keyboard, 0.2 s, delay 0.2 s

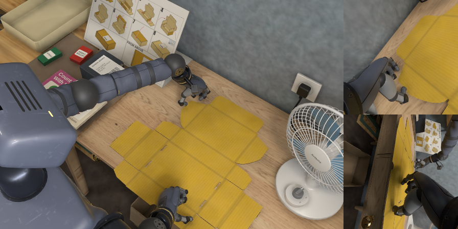R 43 1103 481, 65 73 20, -28 -2 96, 47, tips 11 4 123, 15 88 124, 6 44 75, -10 40 66, -21 39 60. L 83 1111 881, -14 98 -14, -84 -19 -50, 33, tips 16 -13 110, 16 -80 111, 6 -44 74, -10 -40 66, -21 -39 60. Base. Camera 1116, 0 80 60, 100 -1 0

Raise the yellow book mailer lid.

R> thumb -1 0 1 L> a2 s6 index -1 -1 0
